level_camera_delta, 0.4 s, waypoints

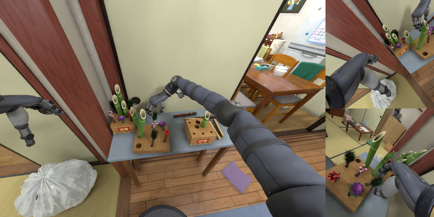R -40 460 464, -15 98 -15, -94 -19 -30, 40, tips 15 18 124, 24 73 125, 6 74 125, -10 40 63, -21 39 57. L -360 268 216, 0 100 0, 5 0 -100, 96, tips 15 12 123, 21 -106 124, 4 -106 125, -13 -107 122, -28 -104 102. Camera 600, 1 67 74, 100 -1 0

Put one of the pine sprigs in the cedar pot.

R503479503500500500484t500504500i500498500m500497499r500501496l501501497 L500500500
